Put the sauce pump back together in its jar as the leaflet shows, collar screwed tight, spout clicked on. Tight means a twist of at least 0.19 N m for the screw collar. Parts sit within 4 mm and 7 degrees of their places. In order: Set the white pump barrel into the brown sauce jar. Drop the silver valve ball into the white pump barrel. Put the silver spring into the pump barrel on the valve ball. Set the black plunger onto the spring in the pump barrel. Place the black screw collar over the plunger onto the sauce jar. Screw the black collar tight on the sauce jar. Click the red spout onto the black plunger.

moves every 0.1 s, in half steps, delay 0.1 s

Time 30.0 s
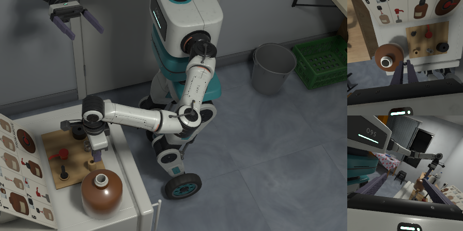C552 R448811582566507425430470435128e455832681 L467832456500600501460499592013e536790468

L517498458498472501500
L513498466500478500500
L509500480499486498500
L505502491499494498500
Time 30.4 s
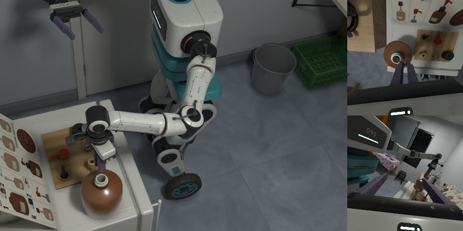C552 R448811582566507425430470435128e455832681 L471831447500600501442499582013e538789468

L502500496498498501500
hold
L500500500500500500500
hold
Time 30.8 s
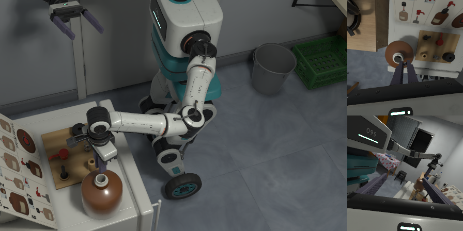C552 R448811582566507425430470435128e455832681 L471831446500600500441500581013e539789468

hold
hold
L499502493
L500504484
L502506475
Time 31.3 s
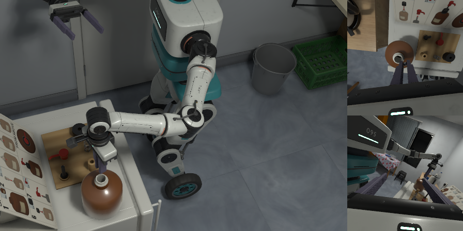C552 R448811582566507425430470435128e455832681 L471832446500600500441500581013e538789468

L506508469
L504510473
L502512483
hold
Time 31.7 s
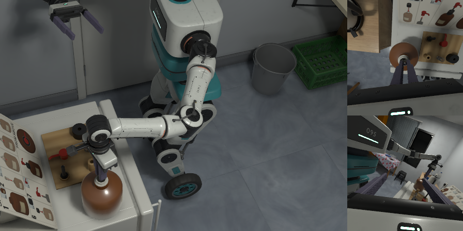C552 R448811582566507425430470435128e455832681 L472833440500600501441500581013e537789468

L500504497500500500513
hold
hold
hold
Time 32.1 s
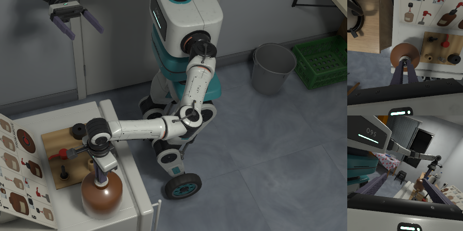C552 R448811582566507425430470435128e455832681 L472834439500600501441500581023e537790468

hold
hold
hold
L499496511
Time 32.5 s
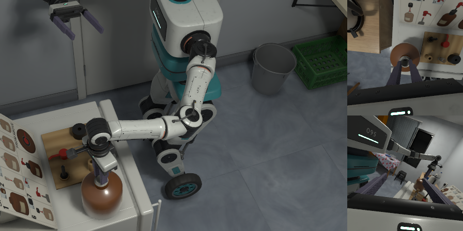C552 R448811582566507425430470435128e455832681 L472834439500600500441500581026e537790468

L495490525500502503500
L490486544496506508500
L487484563493510514500
L484492578492514519500
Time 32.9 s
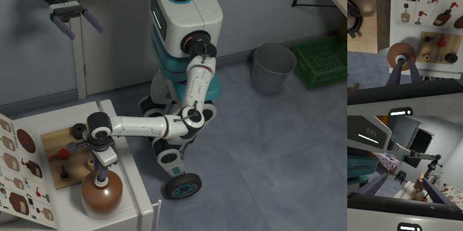C552 R448811582566507425430471435128e455832681 L471833444497600499443499582026e540790467

L480504583492516525520
L482520582490516526500
L484534578490518526500
L483544574490518526500
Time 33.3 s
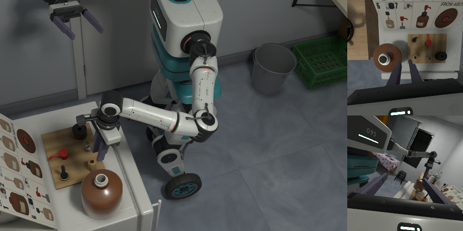C552 R448811582566507425430470435128e455832681 L467833462480598492452497588026e551792466

L482552569489518527500
L481558568489518527500
L479558566490518526500
L478554562490518526500
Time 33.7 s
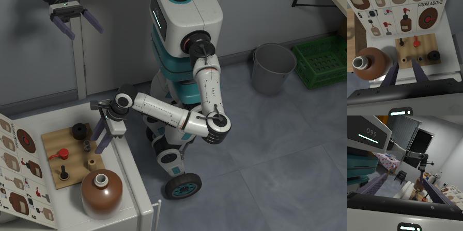C552 R448811582566507425430470435128e455832681 L463844477460591487465498594046e562794467

L477548560492518525500
L479534551494514521500
L484522537496510514500
L491512523498506507500
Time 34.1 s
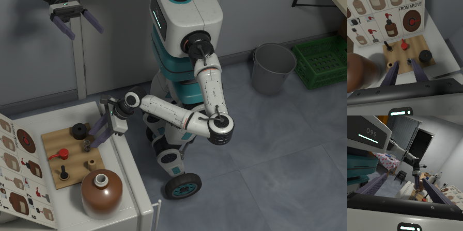C552 R448811582566507425430470435128e455832681 L458854490443581487477499597046e565796467

L495506509498502504500
hold
hold
L500500500
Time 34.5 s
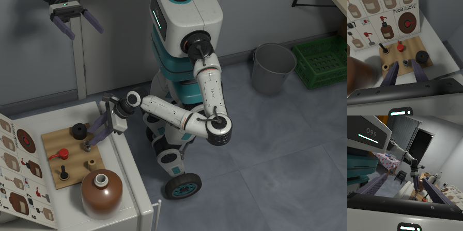C552 R448811582566507425430470435128e455832681 L457856493439579488480500598046e564796467

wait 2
L496504498500502500494
L490510498
L483518498e480502498
L477524498
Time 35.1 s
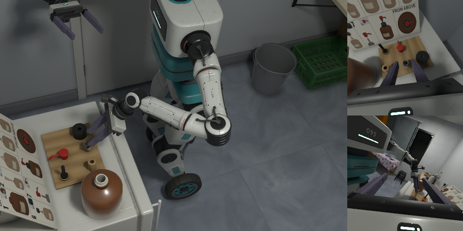C552 R448811582566507425430470435128e455832681 L456858493440579488481500598040e564797467

L479526497
L485526497
L490520498
L494514499
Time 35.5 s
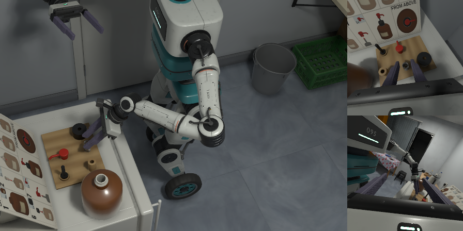C552 R448811582566507425430471435128e455832681 L451863492440579488481500598040e559798467

L498508501
L500504500
hold
hold
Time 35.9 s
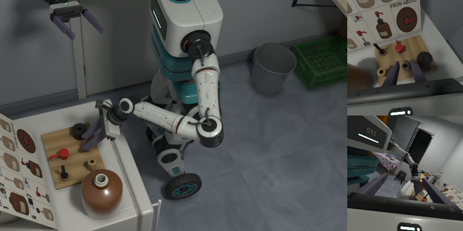C552 R448811582566507425430471435128e455831681 L451865492440579488481500598040e558799467

L499500498500500500481
hold
L500500500
hold
hold
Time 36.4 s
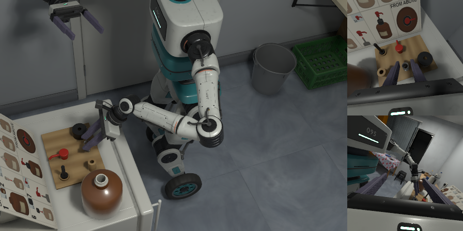C552 R448811582566507425430470435128e455831681 L451865492439579488481500598027e558799467

hold
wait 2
L500490500
L502476499
L503456495500498500500
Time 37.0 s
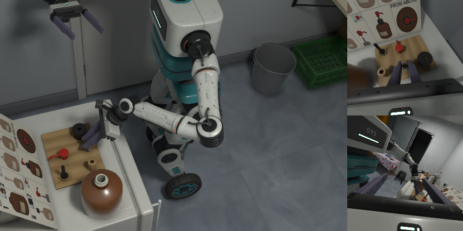C552 R448811582566507425430471435128e455831681 L451864492440579488481500598023e558799467

L505440488500494500500
L513428471500490500500
L522426451500484500500
L530426439500478500500
